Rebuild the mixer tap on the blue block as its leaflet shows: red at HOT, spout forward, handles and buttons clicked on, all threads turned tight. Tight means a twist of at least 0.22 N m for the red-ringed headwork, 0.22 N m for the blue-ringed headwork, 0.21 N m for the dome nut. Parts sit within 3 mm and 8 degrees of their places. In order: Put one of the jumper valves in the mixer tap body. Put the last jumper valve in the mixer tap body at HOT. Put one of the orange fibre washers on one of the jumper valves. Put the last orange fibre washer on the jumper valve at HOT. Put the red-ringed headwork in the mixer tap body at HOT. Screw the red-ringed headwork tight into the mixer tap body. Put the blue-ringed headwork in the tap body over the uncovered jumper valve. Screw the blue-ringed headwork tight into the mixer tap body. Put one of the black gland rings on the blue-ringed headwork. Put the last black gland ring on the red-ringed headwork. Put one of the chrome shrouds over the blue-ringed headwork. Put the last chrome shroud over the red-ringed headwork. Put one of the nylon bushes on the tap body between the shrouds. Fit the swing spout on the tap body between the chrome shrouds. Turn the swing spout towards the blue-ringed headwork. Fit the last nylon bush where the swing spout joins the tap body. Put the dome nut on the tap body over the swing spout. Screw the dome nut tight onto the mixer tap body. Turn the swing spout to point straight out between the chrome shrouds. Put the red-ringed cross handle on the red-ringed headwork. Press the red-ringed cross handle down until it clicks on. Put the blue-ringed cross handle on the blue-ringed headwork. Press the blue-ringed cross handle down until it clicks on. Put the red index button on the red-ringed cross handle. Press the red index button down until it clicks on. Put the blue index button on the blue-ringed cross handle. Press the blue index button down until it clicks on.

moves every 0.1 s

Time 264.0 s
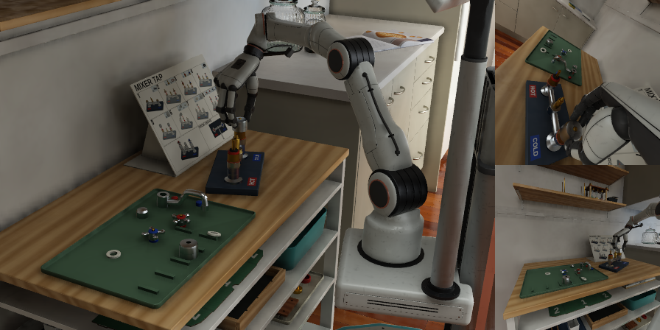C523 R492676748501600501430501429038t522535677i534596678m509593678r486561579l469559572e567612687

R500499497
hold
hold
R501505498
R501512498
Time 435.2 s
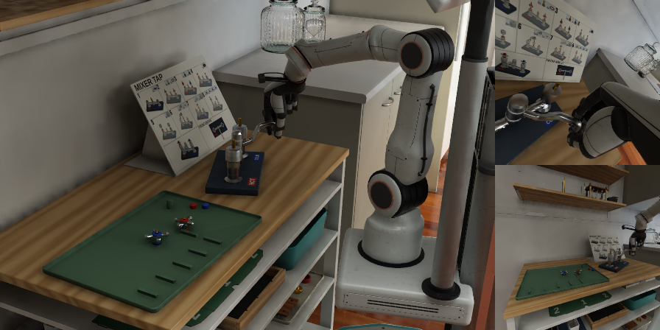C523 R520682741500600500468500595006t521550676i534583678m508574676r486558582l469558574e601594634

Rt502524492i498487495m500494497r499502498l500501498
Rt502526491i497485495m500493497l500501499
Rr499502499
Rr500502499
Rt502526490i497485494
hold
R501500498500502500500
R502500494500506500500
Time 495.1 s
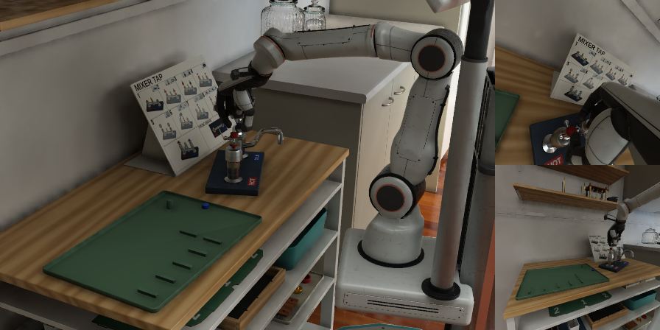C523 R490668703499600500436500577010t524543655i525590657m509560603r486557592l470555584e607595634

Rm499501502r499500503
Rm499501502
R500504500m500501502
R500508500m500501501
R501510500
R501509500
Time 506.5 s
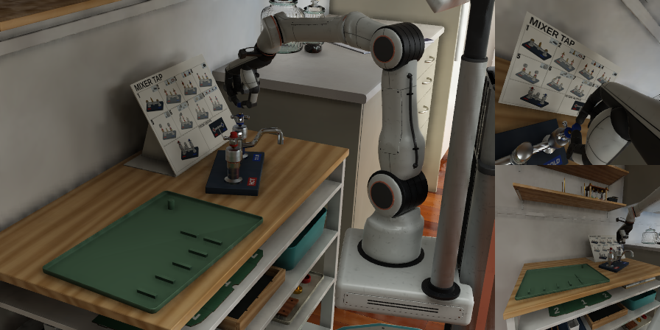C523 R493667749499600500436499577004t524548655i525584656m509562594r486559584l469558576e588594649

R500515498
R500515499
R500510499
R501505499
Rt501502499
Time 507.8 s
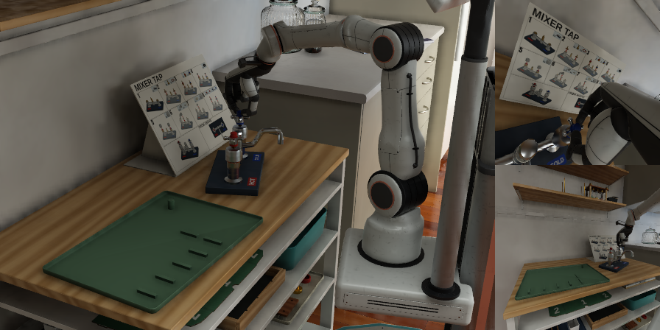C523 R493673748499600500436499577005t524547655i525585657m509562594r486559584l469558576e587594650

R500496500t500497499i499503499
R500491500t500497500
R501489500t501499500i500503500m500500503r500499502l500499502
R500489499m500499507r500498504l501498504
R500493499m500500508r500497505l501498506
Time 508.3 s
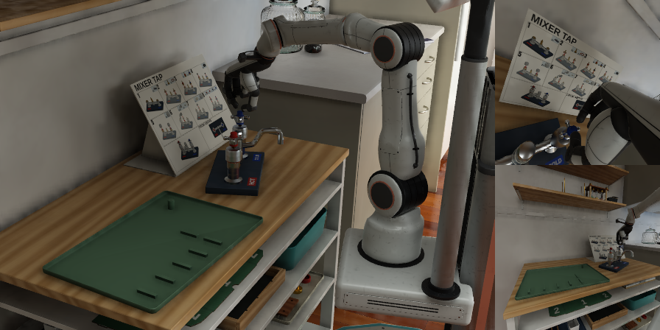C523 R493669748499600500436499577009t525544655i525589657m509562599r486558587l470556579e588594649

Rm500500507r500498504l501499505
R501499500m500500503r500500503
Rm499500503r500500503l500500502
hold
Rr500500502l500500501
Rt499505500i500495500m500500501r499501502
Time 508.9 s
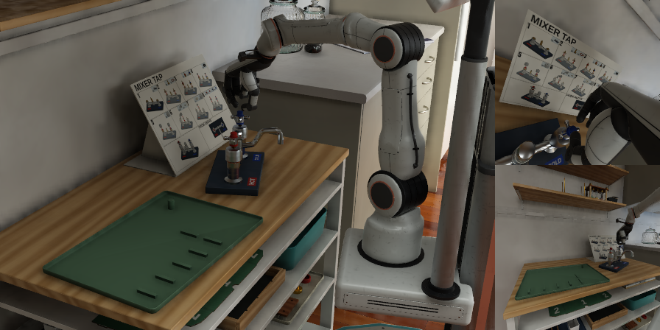C523 R493668748499600500436499577009t525544655i525589657m508562605r486556593l470555584e588594649

hold
Rt500504500i500495500
Rt500503500i500495500
Ri500495500
Rt500503500i501494500
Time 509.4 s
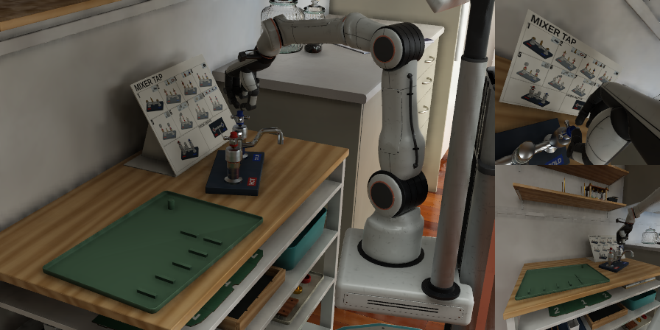C523 R493668748499600500436499577000t524551655i526582657m509561605r486557594l469555584e588594649

Rt500503500i501494500
Rt500504500i501494500
Rt500504500i500495499
Rt500504500
R500501500t500504500
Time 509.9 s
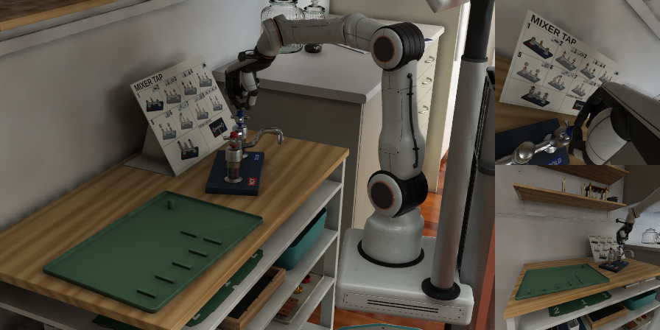C523 R493668748499600500436499577000t524556655i526575657m509561605r486557594l469555584e588594649

R500505500t500501500i501499500
R500508499t501507496i502492496m499500498r500500498l501500499
R501508499t502511494i503487493m499499495r500500496l501501496
R501510499t503520488i504480487r500500496
R501512499t505529481i505473480m501500495r500500496l501501496
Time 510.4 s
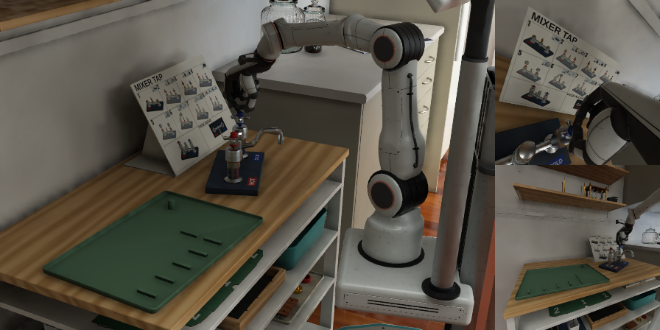C523 R493671748499600501436499577000t524558653i528572654m508561601r486557590l470556581e587594649

R501515499t505529482m501500495r500500496l501501497
R501517500i505474482r500501496l501501497
R501519500t506528483m500500496r500501496l500501497
Rm500500496r500501496l500501497
Rm500500496r500501496l500501497
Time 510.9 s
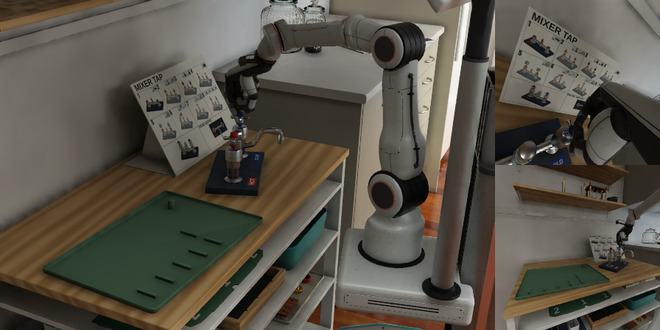C523 R493671748498600501436498577000t523558652i528572654m509561594r486558584l469558576e588594649

Rm500501496r500501496l500501497
Rl500501497
R501514500t505525486i504478486m500501500r500501499l500500499
R501507500t503510494i501493494m500498504r500500504l501499502
R501500500t501492501i498511501m500499510r499502508l501498506
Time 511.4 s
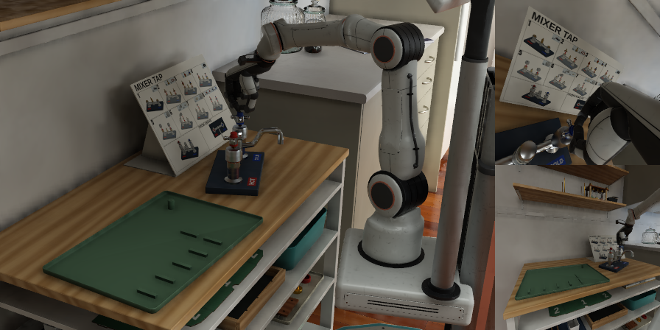C523 R493671748499600500436499577000t523558652i527573653m509561593r486559583l469558575e587595649

R501494500t501485503i497517503m500500508r500498510l501497509
R501490500m500500505r500499506
Rt500492502m500500503r500500503l500499506
Rm500500503r500500503l500500503
Rm500500503
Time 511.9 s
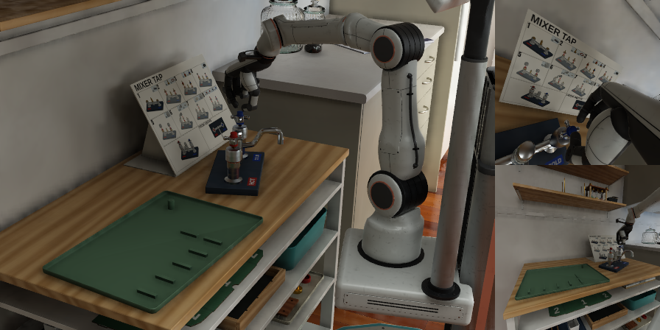C523 R493669748499600500436499577009t524544655i525589657m509561602r486558593l469556585e588594649

Rm500501503
hold
R500502499m500501502
R500506499
R500509500
R501509500
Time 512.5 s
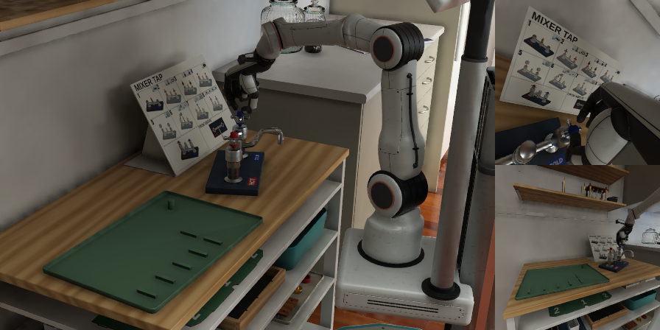C523 R493671748499600500436499577010t524544655i525589657m509561605r486557594l469556585e587594649

R501506500
R501502499
hold
hold
R500500500
hold
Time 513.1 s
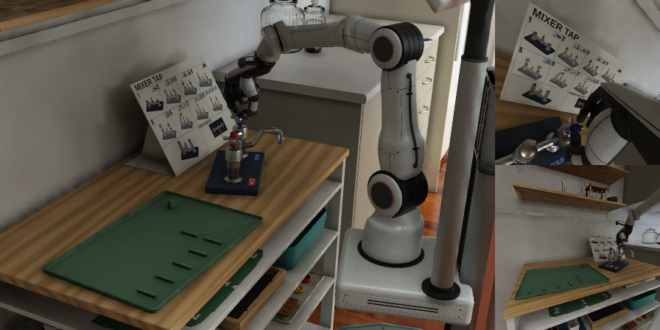C523 R493673748499600500436499577010t524544655i525589657m509561605r486557594l469556585e587595650

hold
hold
R500500500
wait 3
Rt500505500i501495500
hold
Rt500500499i501494500
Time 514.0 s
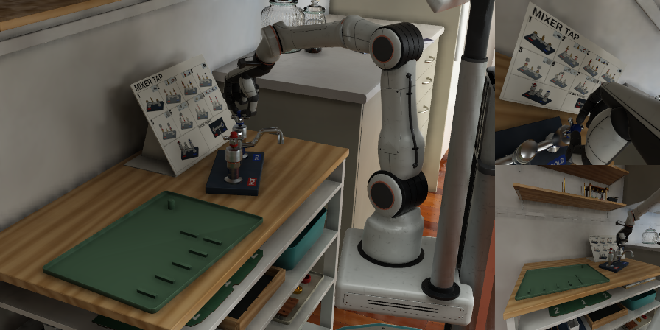C523 R493673748499600500436499577006t524546655i525586657m509561605r486557594l469556585e587595650

Ri500494500
Ri500495500
Rt500501500i500499499
Rt501504499i501498498m500500497r500500497l501500497
Rm500499495r500500496l501501496
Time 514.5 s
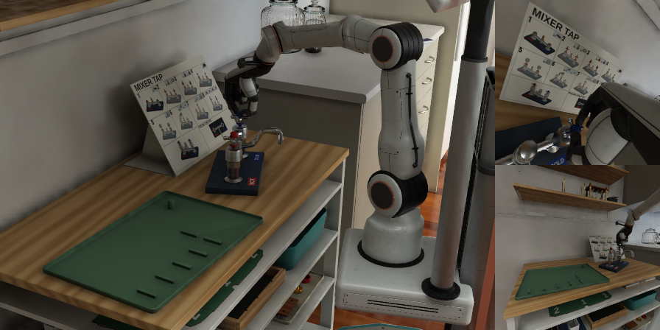C523 R493673748499600500436499577005t524545655i526583657m509562605r486557593l470556584e587595650

R501498499t500504499i500497499r500500496
R501496500m500500495r500500496l501501496
R500496500m500500496r500500496
Rt500503499i501496498m500500496r500501496l500501497
R501498499m500501497l500501497
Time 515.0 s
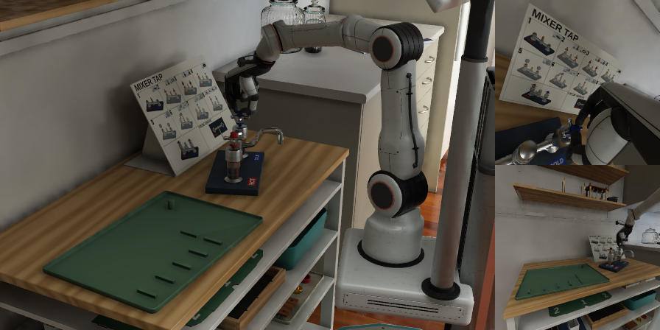C523 R493672748499600500436499577003t524547654i526582657m509561597r486558586l470557578e587595650

Rt501503499r499501498
Rm500502498r499501498
Rt500501500i500498500m500500499r500501500
Rt500499500i500500501m500499501r501500501l500500501
Ri500501500
Rt500498500i500502500
R500495500t500497500i500503500
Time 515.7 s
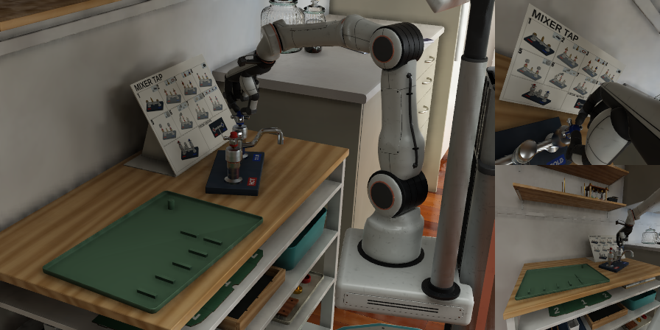C523 R493672748499600500436500577004t524546654i526583657m509561595r487558585l469558577e587595650

R500486500t500496500i499504500
R502473498t500492500i499510500m500500504r499499503l500499502
R505463494t499490500i498513499m500500507r499499506
R511457488t500493501i499510500m499500507r499499506l500500502
R517456481t500497500i499505500m499501505r500500503l500500502
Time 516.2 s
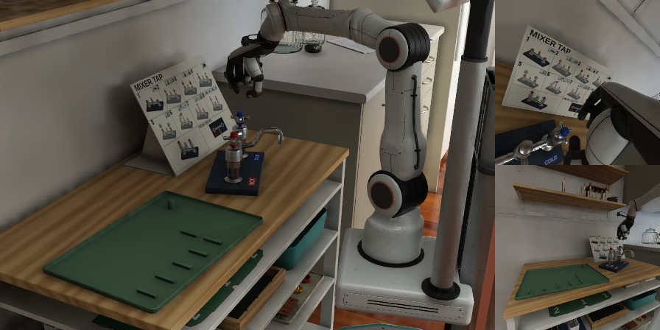C523 R496655745499600501437499577022t524536655i524597656m509561603r486557591l469557579e590594646

R523460474m500501503r500500503l500500502
R527467470l500500502
R528480469m500500501l501500502
R526497470r500500501l501500502
R519511478
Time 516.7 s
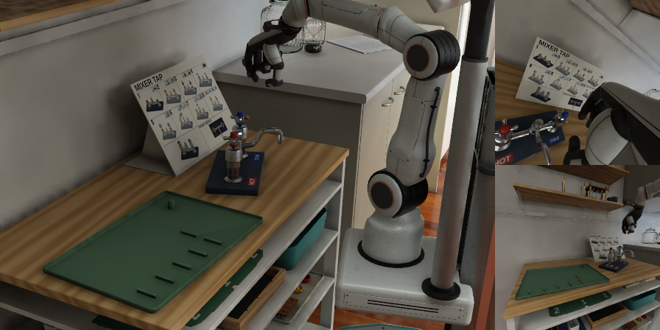C523 R511644730498600501437498577022t524536654i524597656m509562605r486557594l469557583e603595631

R510519489l500499501
R503517497l500499501
R500509499
R500502500l501499501
hold
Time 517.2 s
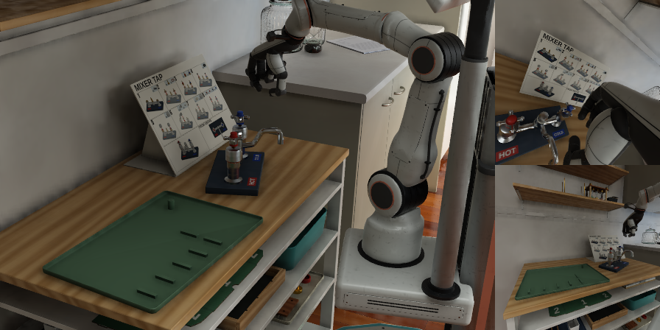C523 R512650728499600500436499577022t524536654i524598656m509562605r486557594l470556584e606595628

hold
hold
hold
hold
hold
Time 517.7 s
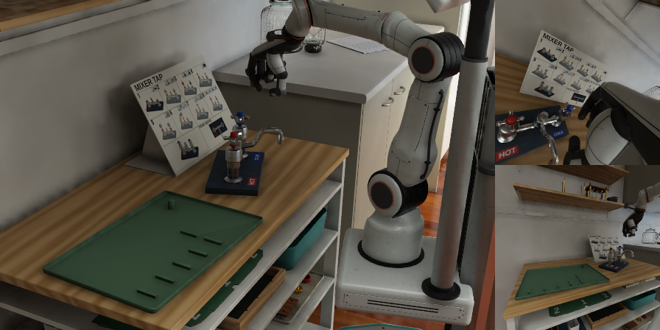C523 R512650728499600500436499577022t524536654i524598656m509562605r486557594l470555584e605595628

done
